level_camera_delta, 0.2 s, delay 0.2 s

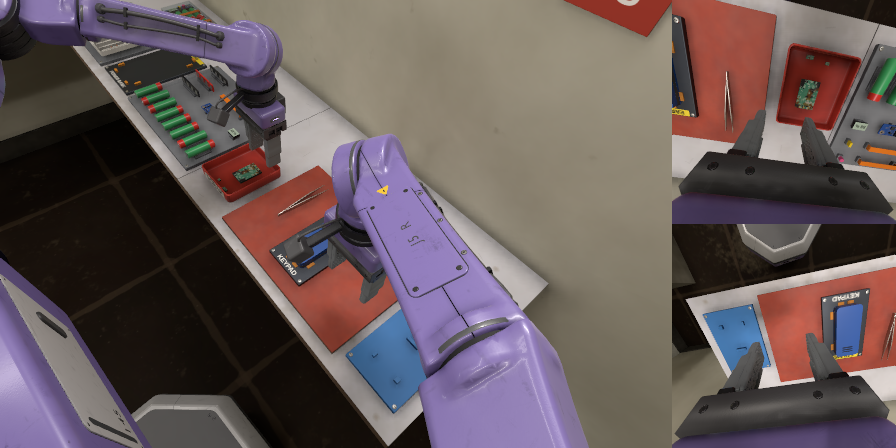R 55 502 284, 0 100 0, -64 -1 77, 60. L -109 542 581, 0 100 0, -64 0 77, 50. Base. Camera 1406, 5 80 60, 100 -6 0

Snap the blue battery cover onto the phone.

R501500498499500500500 L500500500 B500500500
